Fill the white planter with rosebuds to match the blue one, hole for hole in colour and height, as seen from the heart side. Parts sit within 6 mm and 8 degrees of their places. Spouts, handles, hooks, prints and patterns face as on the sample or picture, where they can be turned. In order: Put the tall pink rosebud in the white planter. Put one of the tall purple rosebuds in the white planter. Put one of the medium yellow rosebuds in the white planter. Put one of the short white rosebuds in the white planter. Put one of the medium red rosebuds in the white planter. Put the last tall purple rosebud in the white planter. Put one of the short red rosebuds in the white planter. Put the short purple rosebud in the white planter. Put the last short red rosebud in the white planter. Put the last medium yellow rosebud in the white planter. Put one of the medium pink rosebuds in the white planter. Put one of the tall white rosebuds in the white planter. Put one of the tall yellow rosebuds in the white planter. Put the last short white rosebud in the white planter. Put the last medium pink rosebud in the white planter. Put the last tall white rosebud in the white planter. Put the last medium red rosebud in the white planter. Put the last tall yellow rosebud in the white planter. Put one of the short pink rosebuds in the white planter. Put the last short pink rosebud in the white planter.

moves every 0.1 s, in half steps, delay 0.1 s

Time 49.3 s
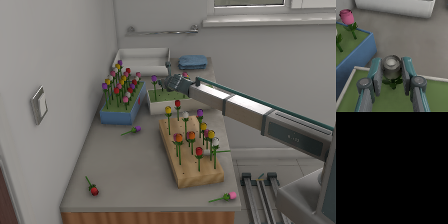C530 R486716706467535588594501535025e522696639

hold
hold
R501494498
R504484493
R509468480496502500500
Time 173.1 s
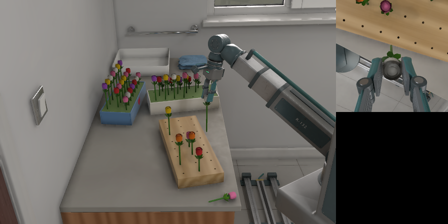C530 R534683598481598490450499587025e562639586

R490500642
R491498640
R489496639
R489496639
R488496638
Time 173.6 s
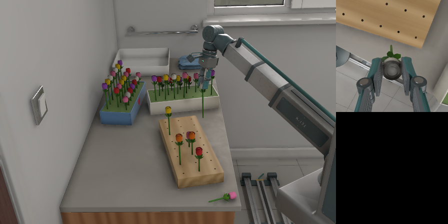C530 R532683628482598490450499587025e558637613

R489496639
R488496641
R487494640
R487494640501500503500
R488494638
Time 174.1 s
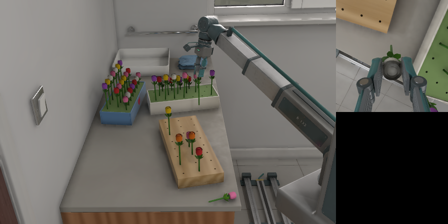C530 R530682658482598490450499587025e554635641

R488494638
R490500630
R488506618
R493516584
R496520551
